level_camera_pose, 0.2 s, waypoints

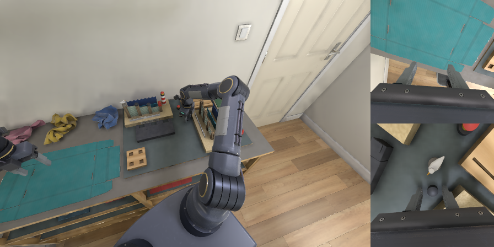R 12 723 626, 0 100 0, 53 0 85, 42. L -579 530 208, 0 100 0, 86 0 50, 67. Base. Head -36 51. Camera 747, 0 78 63, 100 0 0
R503681406500600500553500585042 L355633302500600500586500550067 B500500500 E500500

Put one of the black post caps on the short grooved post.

R503681406500600500553500585023 L355633302500600501587500550067
